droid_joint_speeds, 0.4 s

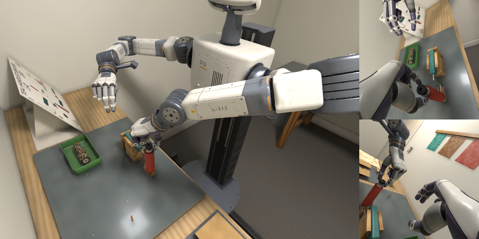R joints 70 69 -66 122 104 -28 -17, 502 -121 229, 29 50 -82, 41 71 57, 46, tips 15 16 125, 24 77 126, 7 77 126, -10 40 66, -22 39 59. L joints -50 143 49 117 116 -28 -4, 471 63 173, 0 0 -100, -42 91 0, 15, tips 15 -26 124, 15 -68 125, 7 -45 66, -10 -42 59, -22 -40 54. Torso joints 643. Base. Camera 705 472 647, -52 -59 -62, -77 64 4

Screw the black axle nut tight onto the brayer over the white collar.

[0.00, 0.00, 0.00, 0.00, 0.00, 0.00, 0.00, 0.52, 0.000, 0.000, 0.000, 0.000, 0.000, 0.000, 0.000, 0.000, 0.000, 0.000, 0.000, 0.000, 0.000, 0.000, 0.000, 0.00, 0.00, 0.00, 0.00, 0.00, 0.00, 0.00, 1.00, 0.002, -0.038, -0.008, 0.005, 0.038, -0.008, 0.000, 0.000, 0.006, 0.000, 0.000, 0.003, 0.000, 0.000, 0.000, 0.000, 0.000, 0.000, 0.000]
